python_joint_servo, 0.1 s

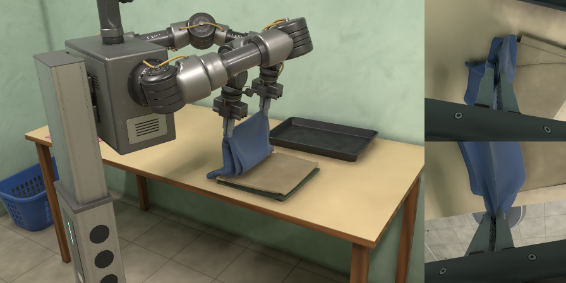R joints 103 14 -105 124 -64 5 -1, 389 -58 198, -6 14 -99, 35 -93 -15, 5. L joints 102 -20 -136 42 -73 44 -9, 613 24 198, -6 15 -99, 34 -93 -16, 7. Torso joints 751. Base. Camera -425 -1273 797, 48 78 -39, 84 -55 -6
right.servo_j([1.803, 0.246, -1.835, 2.163, -1.121, 0.079, -0.019])
right.gripper.move(0.005)
left.servo_j([1.788, -0.349, -2.380, 0.738, -1.270, 0.763, -0.157])
left.gripper.move(0.007)
torso.move(0.751)
base.move(0.000, 0.000, 0.000)

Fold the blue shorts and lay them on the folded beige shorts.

right.servo_j([1.789, 0.269, -1.842, 2.160, -1.113, 0.072, -0.047])
right.gripper.move(0.000)
left.servo_j([1.765, -0.399, -2.457, 0.669, -1.261, 0.821, -0.166])
left.gripper.move(0.000)
